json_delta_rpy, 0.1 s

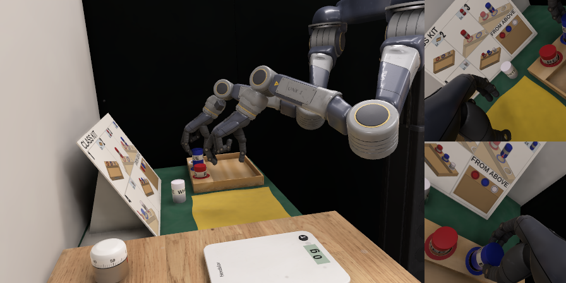R 576 -207 102, 0 0 -100, 99 -12 0, 33, tips 15 21 124, 24 69 125, 6 70 125, -10 43 56, -22 41 51. L 515 60 143, -1 0 -100, -98 22 1, 60, tips 15 -10 125, 24 -84 125, 6 -84 125, -10 -40 66, -21 -39 59. Base. Camera 681 945 422, -14 -96 -24, -99 16 -7

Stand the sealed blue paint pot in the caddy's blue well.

{"right": {"position": {"x": 0.1, "y": 0.0, "z": -6.2}, "grip": 0.19}}
